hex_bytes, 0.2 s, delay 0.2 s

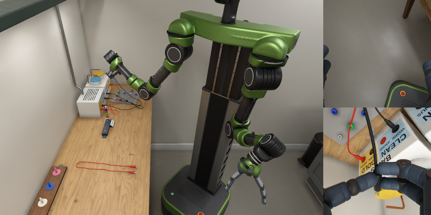R -359 768 1484, -35 90 26, -69 -6 -72, 1, tips 0 -9 125, 12 9 129, -12 10 130. L 375 808 525, -11 85 -52, -88 16 44, 126, tips 0 75 145, 12 -74 147, -12 -74 147. Base. Camera 961, 2 58 82, 100 -3 0

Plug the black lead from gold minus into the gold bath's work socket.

86278A96777D924546FFF800800800800800800800800800800800800800800800000800800800800800800800800800800800800
